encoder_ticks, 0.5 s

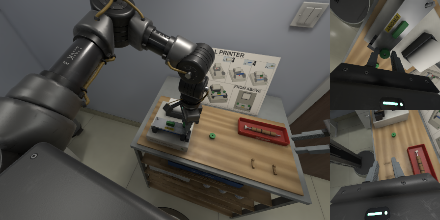R joints 103 57 -108 104 -48 38 -128, 498 -247 200, -9 70 -71, 99 13 0, 36. L joints 105 14 -112 110 -68 8 128, 473 107 121, 0 0 -100, 83 56 0, 34. Torso joints 732. Base. Camera 121 34 606, 60 29 -75, 44 -90 0
3224,2695,819,3226,1506,2483,591,36,3248,2212,777,3296,1271,2142,3502,34,732,0,0,2048

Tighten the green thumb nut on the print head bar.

3224,2695,819,3226,1506,2482,591,36,3252,2211,773,3298,1275,2144,3423,14,732,0,0,2048
